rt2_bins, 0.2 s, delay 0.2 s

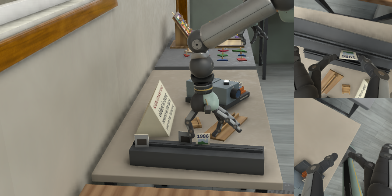R 350 -410 192, 0 0 -100, -72 -70 0, 27, tips 0 -23 145, 23 99 132, 0 21 147, -23 103 129. L 255 625 111, -6 -2 -100, 93 35 -7, 57, tips 0 51 145, 23 -103 128, 0 -23 146, -23 -103 128. Base. Camera -138 1845 702, 42 -84 -34, -90 -43 -6

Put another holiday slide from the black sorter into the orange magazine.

0 128 128 128 128 128 128 200 128 128 128 128 128 128 128 128 128 128 128 128 128 128 128 128 128 128 169 128 128 128 128 128 128 128 131 127 128 128 128 128 128 128
